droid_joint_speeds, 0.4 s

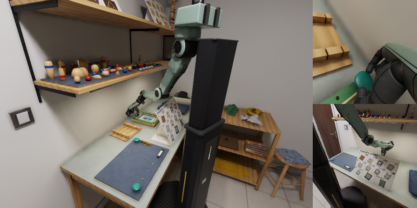R joints 9 28 50 36 -68 -75, 664 24 56, -6 1 -100, 56 83 -2, 24, tips 22 27 129, 22 85 131, 8 54 76, -13 52 68. Torso joints 820. Base. Camera -497 704 741, 71 -60 -38, -64 -77 3

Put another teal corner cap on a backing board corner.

[0.00, 0.03, -0.09, 0.02, 0.05, -0.04, 0.93, 0.000, 0.000, 0.000, 0.000, 0.000, 0.000, 0.000, 0.000, 0.000, 0.000, 0.000, 0.000, 0.000, 0.000, 0.000, 0.000]
